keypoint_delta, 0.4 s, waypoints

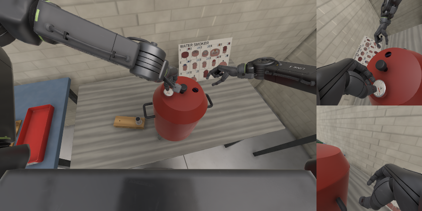R 259 473 424, -55 82 -17, -56 -21 80, 18, tips 13 18 105, 13 61 105, 5 37 62, -8 34 55, -18 33 50. L 40 371 303, 1 100 0, -54 1 -84, 5, tips 13 -31 105, 20 -49 105, 5 -48 105, -8 -34 55, -18 -33 50. Base. Head 0 59. Camera 816, 0 86 51, 100 0 0

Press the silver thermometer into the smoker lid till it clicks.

R500500500503501497498499504t500501500i500500500m500500500r500500500l501500499 L500510500498501497503501505t500500500i500500500m500500500r500500501l500500501 B500500500 E499500
